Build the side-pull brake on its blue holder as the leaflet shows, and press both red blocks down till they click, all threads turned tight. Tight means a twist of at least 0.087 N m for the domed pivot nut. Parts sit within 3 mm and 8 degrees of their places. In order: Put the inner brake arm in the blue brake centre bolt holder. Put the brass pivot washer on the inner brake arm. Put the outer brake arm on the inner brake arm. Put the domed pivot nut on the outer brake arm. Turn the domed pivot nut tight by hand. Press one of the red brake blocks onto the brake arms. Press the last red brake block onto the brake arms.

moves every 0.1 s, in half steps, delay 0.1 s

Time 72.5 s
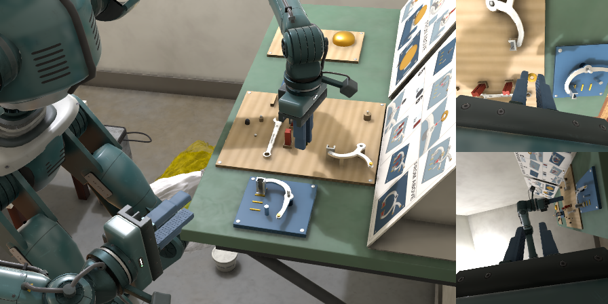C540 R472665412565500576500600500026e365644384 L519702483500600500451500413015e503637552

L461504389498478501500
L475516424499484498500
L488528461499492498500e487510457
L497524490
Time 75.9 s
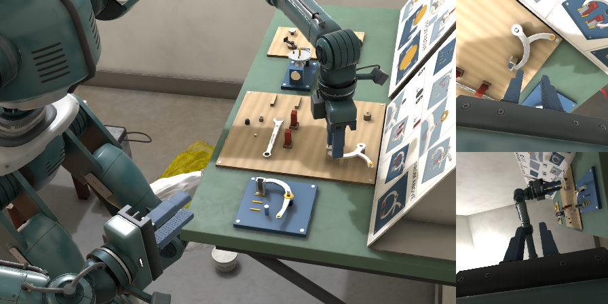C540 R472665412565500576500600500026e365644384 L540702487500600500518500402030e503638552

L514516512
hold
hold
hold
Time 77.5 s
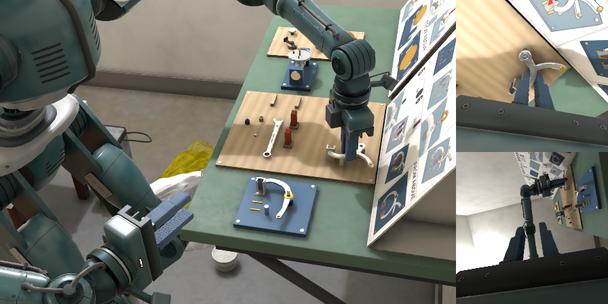C540 R472665412565500576500600500026e365644384 L544710488500600500523500403010e502642550

hold
L500486500
L500468500
L500434500
L495412496
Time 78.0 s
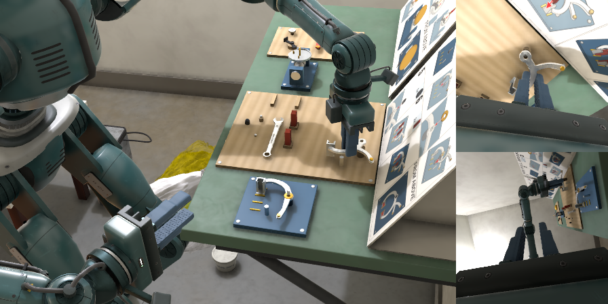C540 R472665412565500576500600500026e365644384 L544704488500600500523500403010e502639551

L474412479e499452496
L450432460e496458485
L425462437e494476472
L408488424e493492458
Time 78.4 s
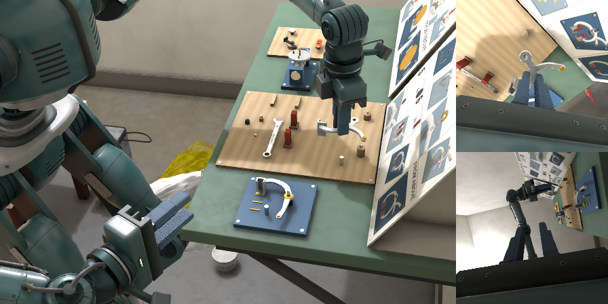C540 R472665412565500576500600500026e365644384 L535689481500600500523500403010e502631548

L401500419e488492451
L401502419
L404504422
L411512429500498503500
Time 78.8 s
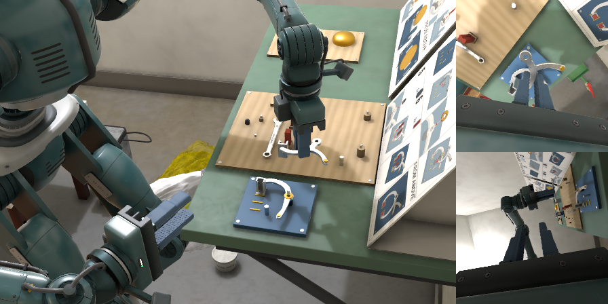C540 R472665412565500576500600500026e365644384 L514689464501600500523500403010e499631537

L439530449
L468546471
L490550490
L496544498e499518496
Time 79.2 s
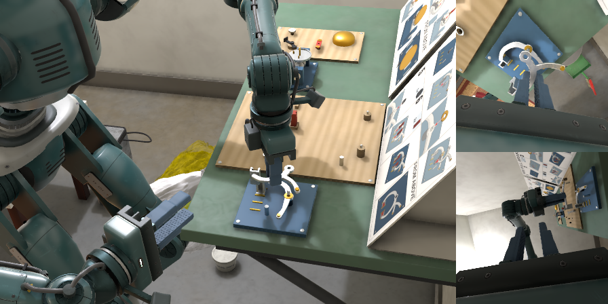C540 R472665412565500576500600500026e365644384 L506697456500600500524500403010e496636531

L500526500e500508500
L500508500e500502500
Le500500500
L500500500
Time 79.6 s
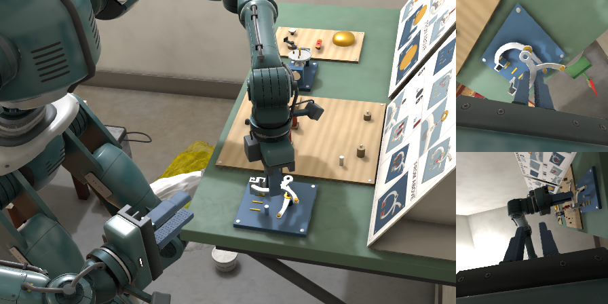C540 R472665412565500576500600500026e365644384 L505701456500600500524500403010e496637530

hold
L500508500
L502516499
L502522499500502500500
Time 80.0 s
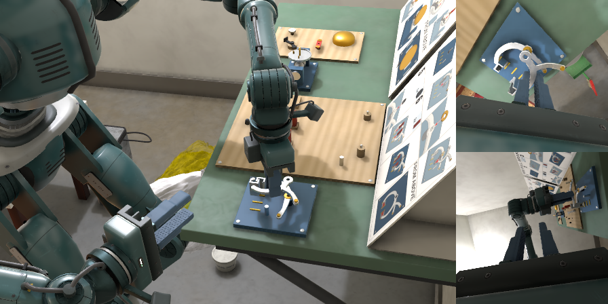C540 R472665412565500576500600500026e365644384 L505702456500600500524500403010e496638530

L502522499
L500516500
L500510500
L500506500
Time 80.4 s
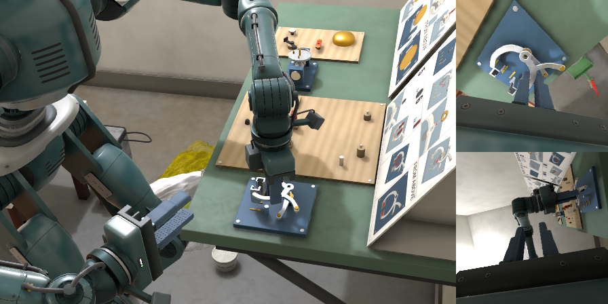C540 R472665412565500576500600500026e365644384 L506706456500600500523500403010e496640530

L500508500
L500508500
L500510500
hold
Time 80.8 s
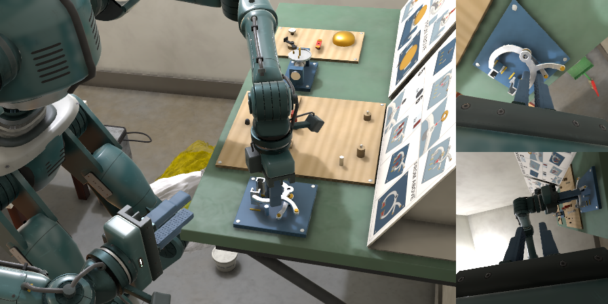C540 R472665412565500576500600500026e365644384 L505707456500600500523500403010e496641530

hold
hold
L500508500
L500514500
L500512500
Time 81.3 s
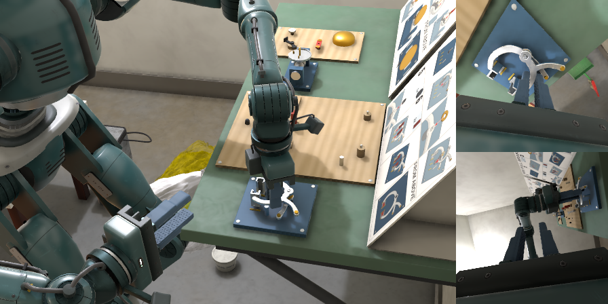C540 R472665412565500576500600500026e365644384 L505709456500600500523500403010e496642530

L500504500500500500510
L500502500500500500508
hold
hold
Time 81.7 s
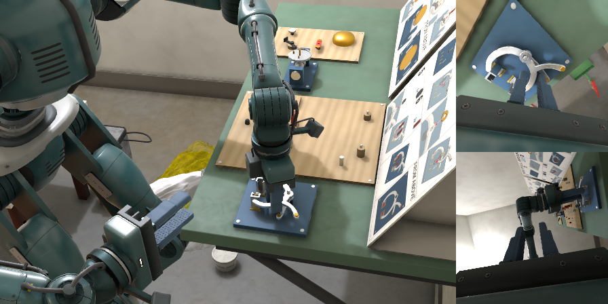C540 R472665412565500576500600500026e365644384 L506710456500600500523500403018e496642530

hold
hold
L500480503500498500500
L498460511500490500508e508470514
L494454545500462500500
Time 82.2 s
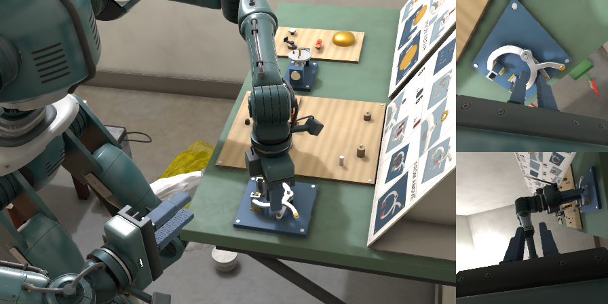C540 R472665412565500576500600500026e365644384 L505706457500600500526500403020e497639531

L488466584501432502500
L485480609501410502500
L482492619501400502500e524482617
L480500623501396502500e515484622
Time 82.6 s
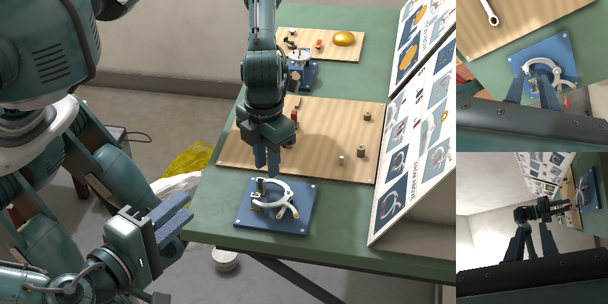C540 R472665412565500576500600500026e365644384 L502701477501600500575499434026e502634551

L480502626501396502500e505488622
L480504626502394503500e495492619
L481500624501394504500e485496622
L481500624501396504500e474498625
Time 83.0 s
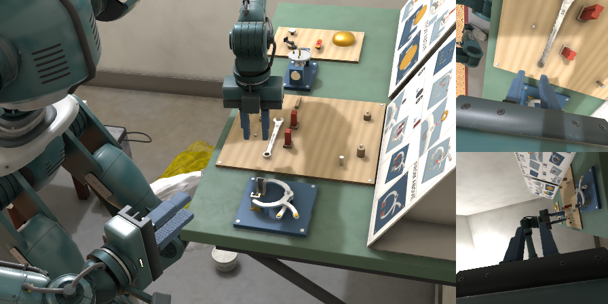C540 R472665412565500576500600500026e365645384 L498701503500600500600500503026e502632577

L482502622501398502500
L484514605501410502500
L488528584501430502500
L493538550501458502500
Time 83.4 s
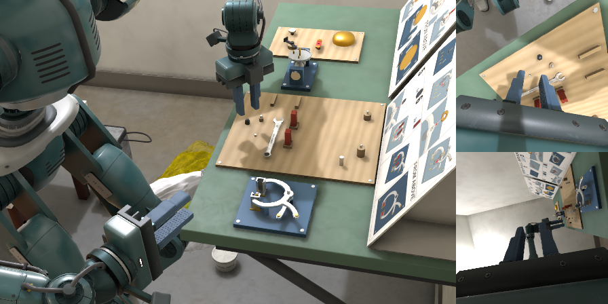C540 R472665412565500576500600500026e365644384 L495704525500600499579500562026e494634599

L497540522501480502500
L499526506
hold
L500500500
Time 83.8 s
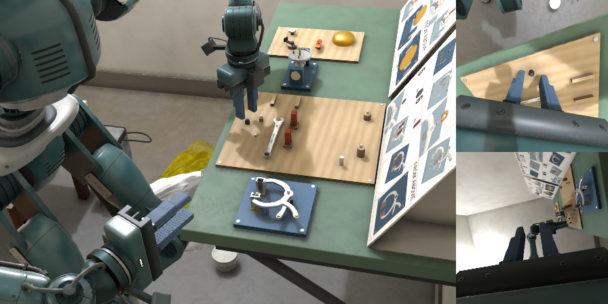C540 R472665412565500576500600500026e365644384 L495709527500600500573500568026e493637601

hold
L500502500500500500496
L499512498500496500500
L500524497500490500500
L500530497
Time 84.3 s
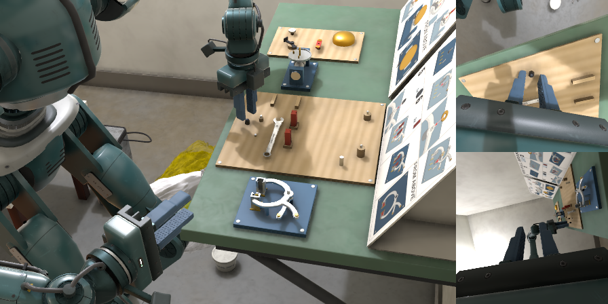C540 R472665412565500576500600500026e365644384 L494712527500600500571500571022e493638600

L500530497
L499520498
L500506500500500500500
hold
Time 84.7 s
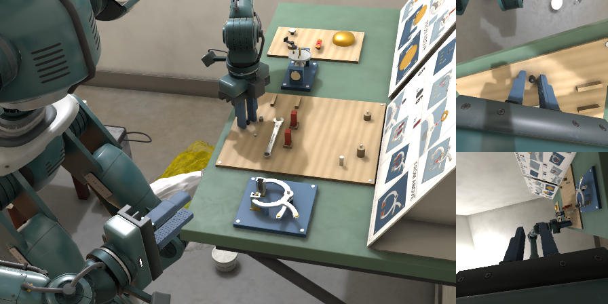C540 R472665412565500576500600500026e365644384 L495715527500600500570500571022e494639599

L500504500500500500494
hold
L498502497498500501494
hold
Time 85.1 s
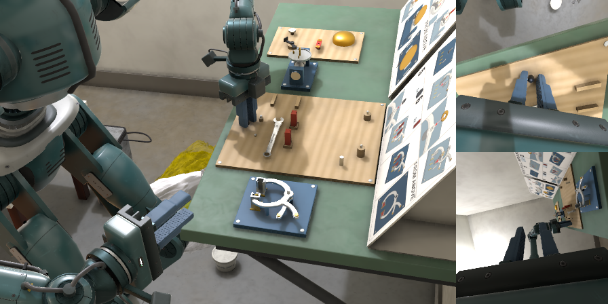C540 R472665412565500576500600500026e365644384 L495715527501600500570499572011e494639599

L497502500498500501497
hold
L497504500500500500497
hold
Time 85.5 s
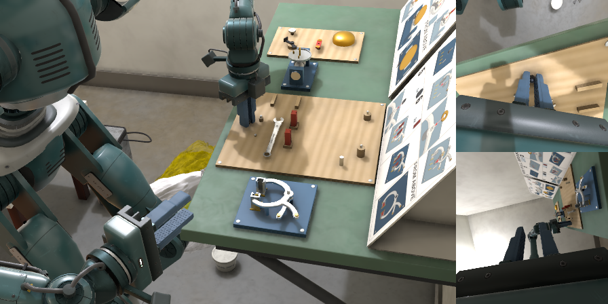C540 R472665412565500576500600500026e365644384 L495715527501600500570499572009e494639599

hold
L497502500500500503500
hold
hold
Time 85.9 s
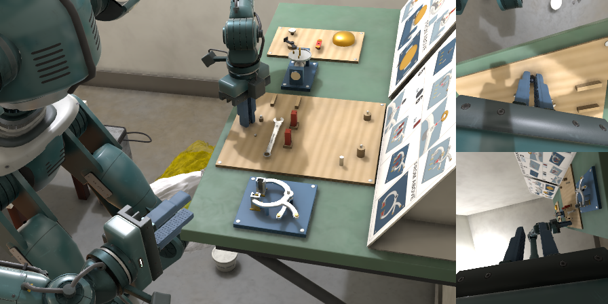C540 R472665412565500576500600500026e365645384 L495715527500600500570500572009e494639599

L500484500e500488503
L500460497500498500500e498480504
L507434482500484500500e504470495
L509428463500466500500e513470470
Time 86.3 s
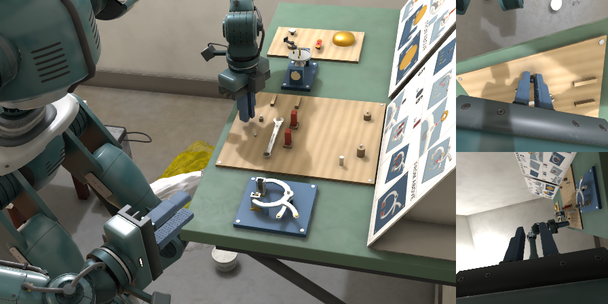C540 R472665412565500576500600500026e366644384 L495708526500600500567500575009e494636599

L520448430500438500500e528474434
L526480402501412502500
L533496387500400503500
L531502386498398501500
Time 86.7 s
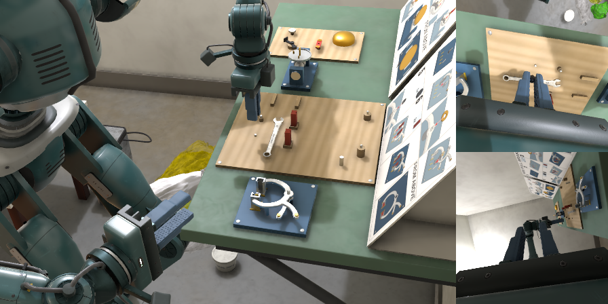C540 R472665412565500576500600500026e365645384 L500701507500600501517500599009e501633581

L531500386500398500500
L531500386500398500500e509500390
L533502387498398501500e501500392
L533502387497398500500
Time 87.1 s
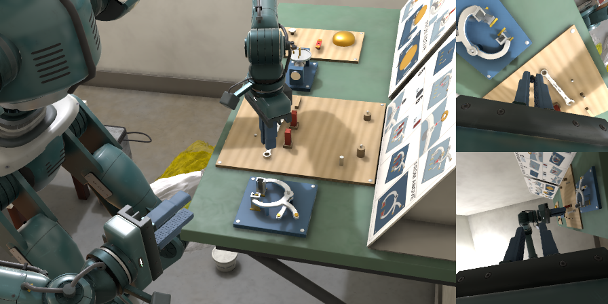C540 R472665412565500576500600500026e365644384 L507701484500600500446499584009e503633557

L531504391500400500500
L528506398500410500500
L520518430499436498500
L512528463499466498500
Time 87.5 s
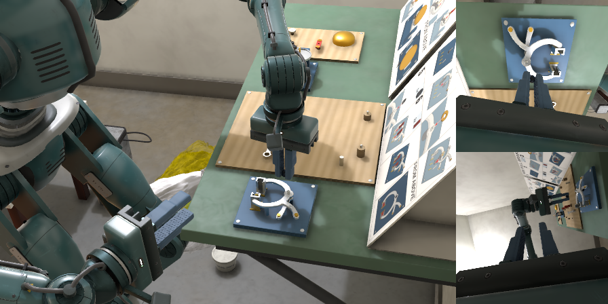C540 R472665412565500576500600500026e365644384 L512703464499600501407499537009e499636537

L507524490
hold
hold
hold
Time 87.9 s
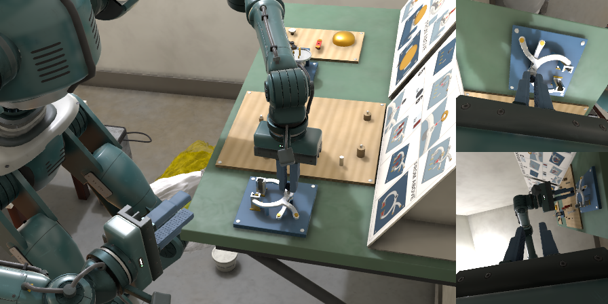C540 R472665412565500576500600500026e365644384 L513706463500600500405500532009e498638535

L502504499
L500506497
L499508498
L500508500
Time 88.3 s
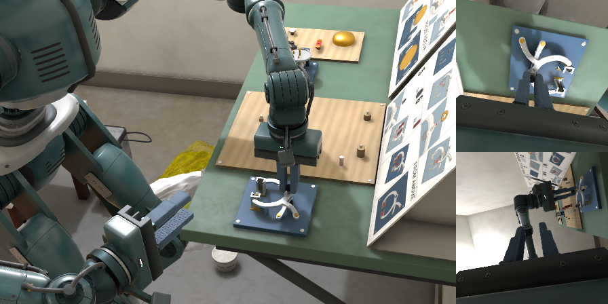C540 R472665412565500576500600500026e365644384 L513707462500600500405500533009e498639535

L501510502
L501510502
hold
hold
L501506502500544500500e500498497
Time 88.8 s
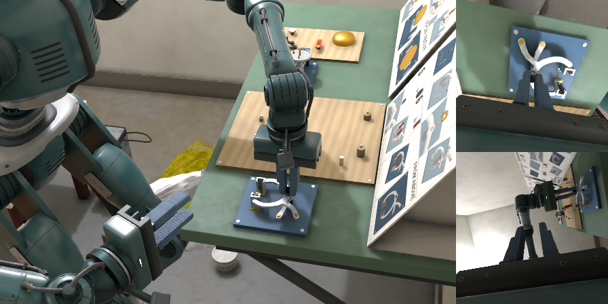C540 R472665412565500576500600500026e365644384 L512708462500600500406500533009e498639535

L501506502499588498500
L501506502500610497500
L501506502500612497500e500502497
L503506500500614497500
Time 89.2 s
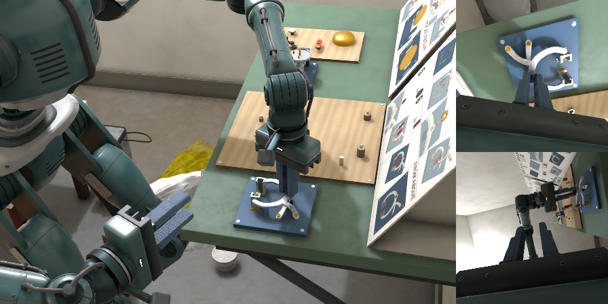C540 R472665412565500576500600500026e365644384 L512708462500600500440500580009e498639535

L503506500500614497500
L503506500499612498500
L503506500499612498500e501504502
L503506500500614497500
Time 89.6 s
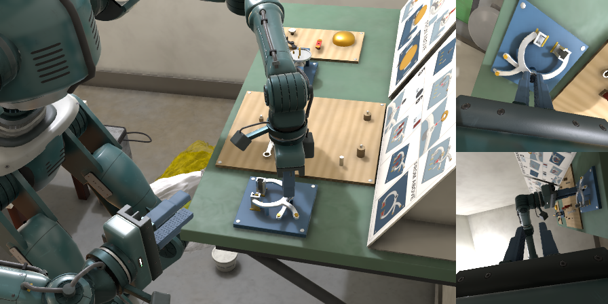C540 R472665412565500576500600500026e365645384 L512708462500600499516501599009e498640535

L503506500500614497500e499500496
L503506500500612497500
L503506500499612498500
L503506500499614498500
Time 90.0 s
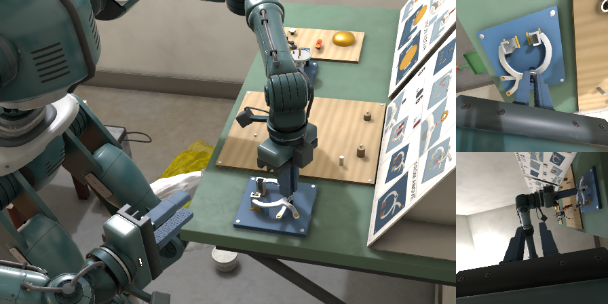C540 R472665412565500576500600500026e365644384 L512708462500600500582500557009e498641535

L503506500500614497500e500500503
L503506500500612497500
L503506500500612497500
L503506500499612498500e500502497
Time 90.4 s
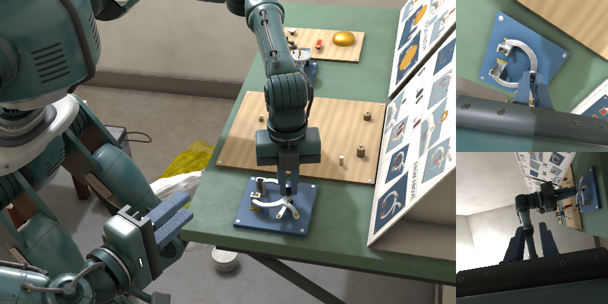C540 R472665412565500576500600500026e365644384 L513708462500600500598500480009e498641535

L503506500499614498500
L503504500500614497500
L503504500500612497500
L503504500499612498500e501502502
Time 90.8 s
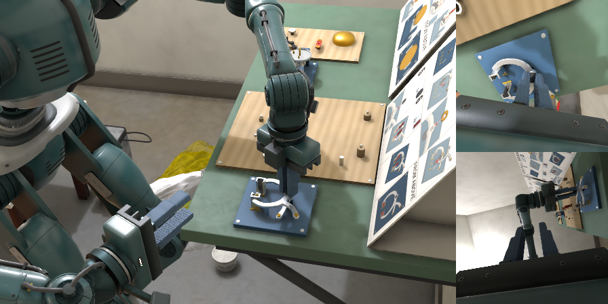C540 R472665412565500576500600500026e366644384 L513708462500600500553500415009e498641535

L503504500499614498500
L501504502500614497500
L501504502500612497500e500498500
L501504502499612498500
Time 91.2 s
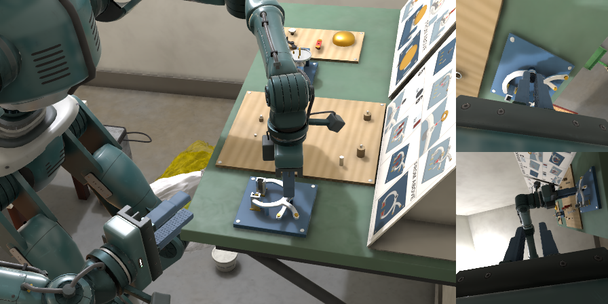C540 R472665412565500576500600500026e365645383 L513708462500600500476500403009e498642535

L501504502499606498500
L501504502499568498500
L501504502499528498500
hold
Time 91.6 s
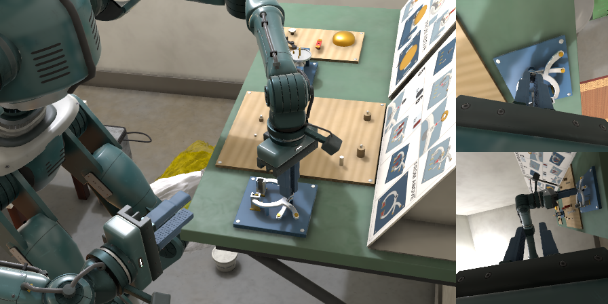C540 R472665412565500576500600500026e365644384 L513708462500600500425500434009e498642535

hold
L501504502500500500508
hold
hold
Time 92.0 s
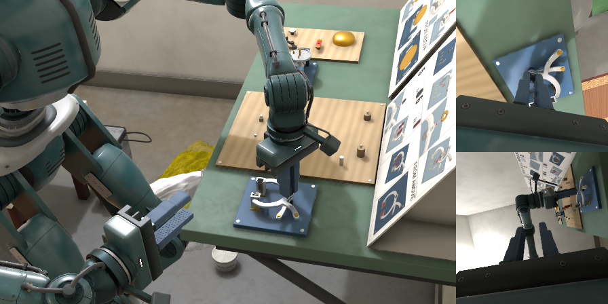C540 R472665412565500576500600500026e365644384 L513708462500600500425500434015e498642536

hold
L500500500500492500500
L500500500501456502500e499494496
L500500500501414502500
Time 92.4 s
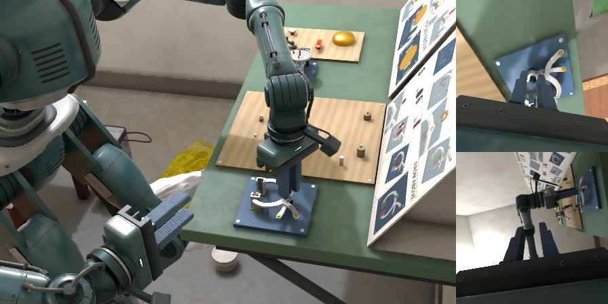C540 R472665412565500576500600500026e365644384 L513708463500600500428500430017e498642535

L500498497500392500500
L500500500500388500500e500494500
L500500500501390502500
L500500500500390503500
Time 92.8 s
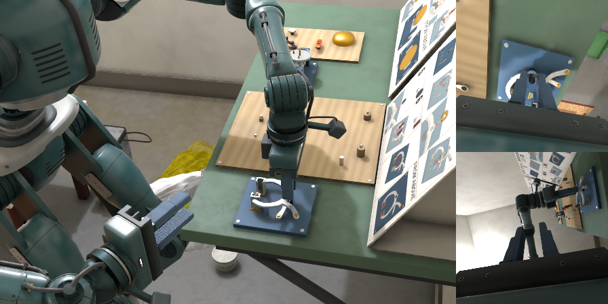C540 R472665412565500576500600500026e365644384 L513708462501600500496500400017e498641535

L500502500500388503500
L501500502501386502500e500496503
L500498500501388502500
L499498498501388502500
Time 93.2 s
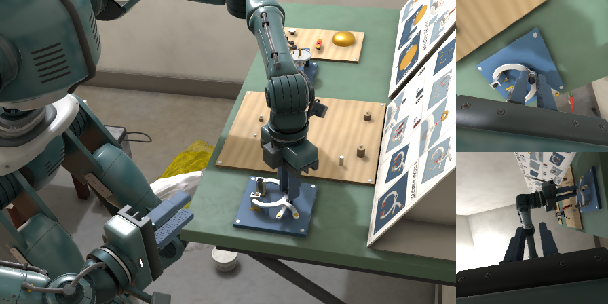C540 R472665412565500576500600500026e365644384 L513708462500600500569500428017e498641535

L500502500501388502500e499496498
L500502500500388500500
L500500500500388500500
L498500501500390503500
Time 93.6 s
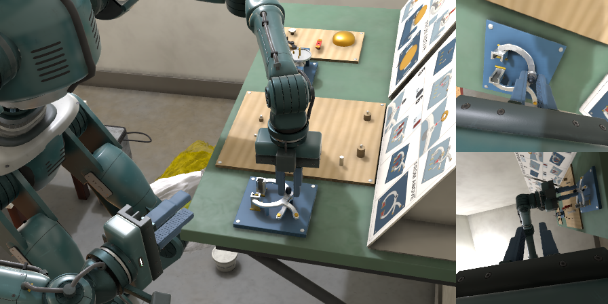C540 R472665412565500576500600500026e366644384 L513708462500600500600500500017e498641535

L500500500500388503500e500496497
L500500500501388502500
L500500500501388502500
L500500500500388500500e501498504
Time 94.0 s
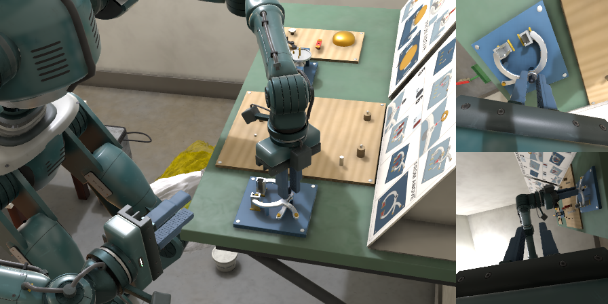C540 R472665412565500576500600500026e366644384 L513708462500600500569500572017e498641535

L500500500500390500500
L500498500500388503500e501492502
L500498500500388503500
L501500502501388502500
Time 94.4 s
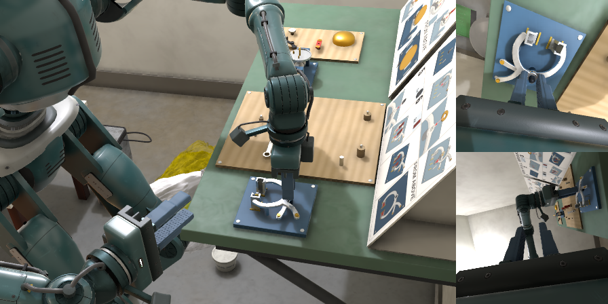C540 R472665412565500576500600500026e365645384 L513708462500600500496500600017e498639535

L500502500501388502500
L500502500500388500500
L500500500500388500500e500494500
L500500500498396501500
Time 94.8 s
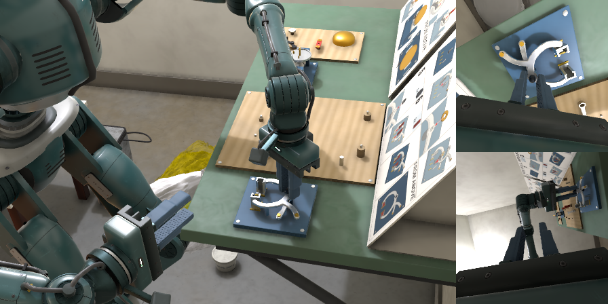C540 R472665412565500576500600500026e365645384 L513708462500600500425500567017e498640535

L500500500498434501500
L500502500500474500500
hold
L500498500500500500494
